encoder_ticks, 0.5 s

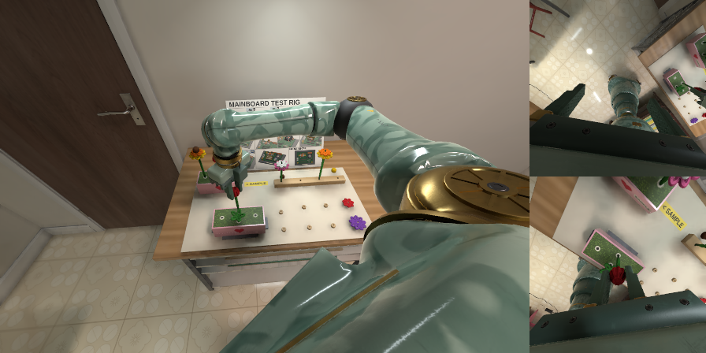R joints 79 48 -82 111 115 -110 83, 435 -211 176, -1 1 -100, 25 -97 -1, 27. L joints 137 36 -110 94 -95 115 -165, 455 190 445, 0 0 -100, 0 -100 0, 110. Torso joints 369. Base. Camera 116 -52 605, 52 -45 -73, -65 -76 0
2951,2594,1119,3310,3355,799,2995,27,3607,2459,792,3118,964,3357,169,110,369,0,0,2048

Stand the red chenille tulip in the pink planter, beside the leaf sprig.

2930,2592,1118,3305,3327,816,2984,25,3607,2459,791,3118,964,3357,169,110,369,0,0,2048
